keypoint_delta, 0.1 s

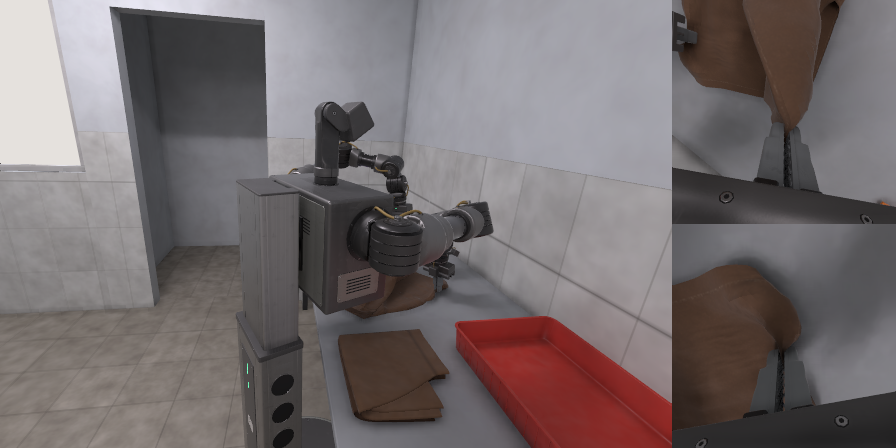R 430 610 1134, 13 98 11, 66 0 -75, 4. L 307 441 1328, 19 98 -6, -64 17 75, 4. Base. Camera 638, 1 30 95, 100 -4 0

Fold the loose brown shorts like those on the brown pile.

R497476498507498502501498509 L500499500502500496497502503 B500500500
